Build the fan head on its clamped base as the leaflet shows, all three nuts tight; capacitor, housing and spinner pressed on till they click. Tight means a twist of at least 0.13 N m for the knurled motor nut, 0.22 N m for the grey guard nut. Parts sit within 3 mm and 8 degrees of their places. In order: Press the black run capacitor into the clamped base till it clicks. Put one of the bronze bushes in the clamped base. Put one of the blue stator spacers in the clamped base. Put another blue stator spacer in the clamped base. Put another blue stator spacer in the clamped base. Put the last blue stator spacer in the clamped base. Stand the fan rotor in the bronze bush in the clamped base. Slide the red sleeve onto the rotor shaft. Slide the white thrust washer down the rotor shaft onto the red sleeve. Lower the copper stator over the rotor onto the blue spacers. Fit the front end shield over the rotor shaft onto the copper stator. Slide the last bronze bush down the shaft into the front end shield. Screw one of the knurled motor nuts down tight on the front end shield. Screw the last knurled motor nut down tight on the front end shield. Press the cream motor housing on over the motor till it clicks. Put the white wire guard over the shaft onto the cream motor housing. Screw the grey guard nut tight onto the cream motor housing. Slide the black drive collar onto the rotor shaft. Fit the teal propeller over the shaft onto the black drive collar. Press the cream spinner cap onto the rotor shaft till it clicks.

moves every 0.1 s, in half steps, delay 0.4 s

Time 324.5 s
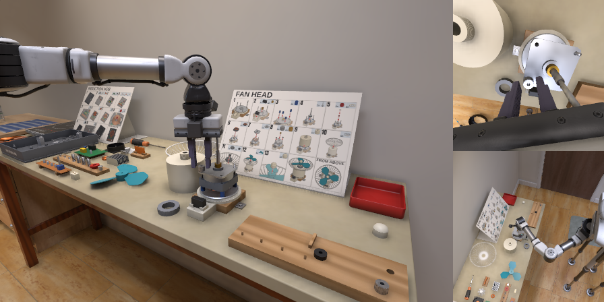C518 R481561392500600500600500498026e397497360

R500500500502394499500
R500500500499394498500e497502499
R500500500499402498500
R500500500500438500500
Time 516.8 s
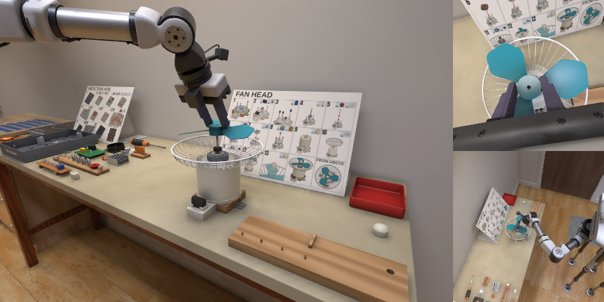C518 R492536396526587542585500448039e388480354

R500500500
hold
R500502500
R500516500
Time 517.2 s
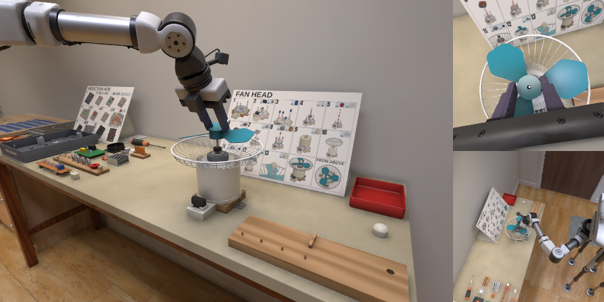C518 R492538396526587542585500448039e388481354

R500530500
R500534500
R500528500
R500516500
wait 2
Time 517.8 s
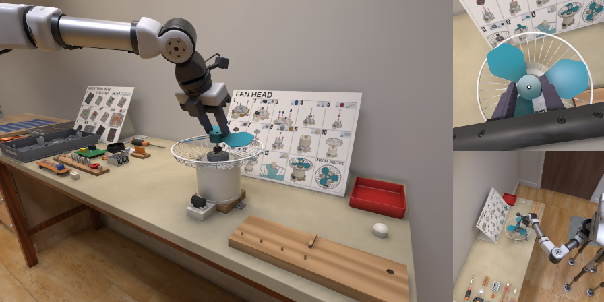C518 R492541396526587542585500448039e388482355

hold
R500504500500500500511
hold
hold
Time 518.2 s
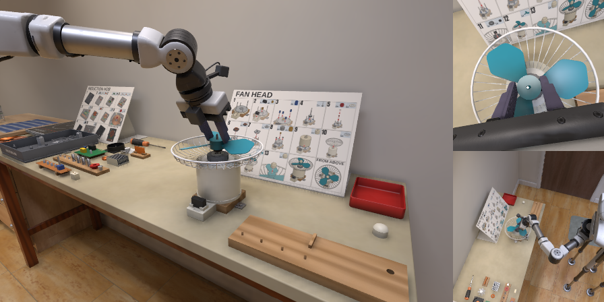C518 R492544396526586543585500448039e389484355

hold
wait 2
R500490500
R500474500e500482496
R500450500e500468491
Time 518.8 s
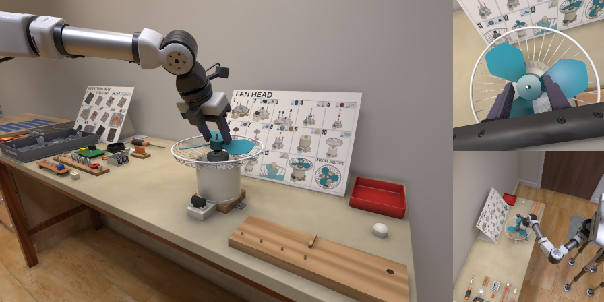C518 R492545396526586543585500448050e388484355

R502424499
R517420490
R548436475
R572476462500500500497
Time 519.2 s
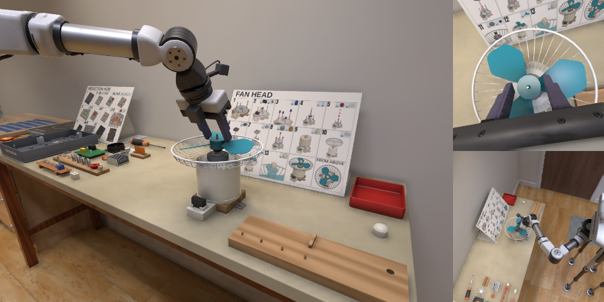C518 R492543396526586543585500448050e388483355

R587518456
R589546455500500500496
R588556453
R587558451
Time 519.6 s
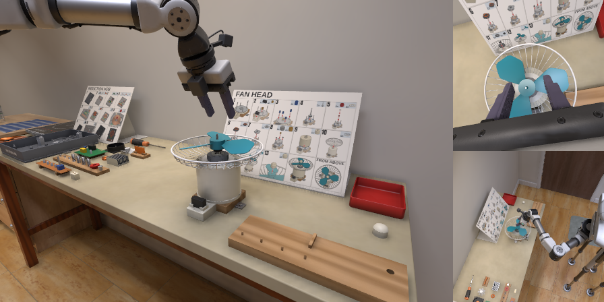C518 R497528393526586543585500448050e392475354

R587556451
R588556453
R586556454
R585556452500500500496
